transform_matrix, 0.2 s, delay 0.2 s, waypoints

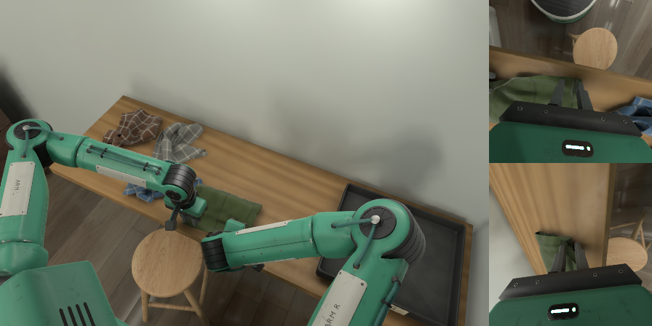R 495 3 24, 60 6 -80, -80 -5 -60, 18. L 475 158 19, 1 0 -100, -4 100 0, 24. Base. Camera 133 -191 927, 53 26 -80, 44 -90 0
right matrix: 0.073 -0.800 0.596 0.495 -0.997 -0.049 0.057 0.003 -0.016 -0.598 -0.801 0.024; gripper: 0.018
left matrix: -0.999 -0.041 0.007 0.475 -0.041 0.999 -0.004 0.158 -0.007 -0.004 -1.000 0.019; gripper: 0.024
base: 0.000 0.000 0.000

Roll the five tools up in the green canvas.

right matrix: 0.073 -0.799 0.596 0.493 -0.997 -0.049 0.056 0.003 -0.016 -0.599 -0.801 0.025
left matrix: -0.999 -0.040 0.000 0.475 -0.040 0.999 -0.003 0.158 0.000 -0.003 -1.000 0.019
base: 0.000 -0.001 0.000
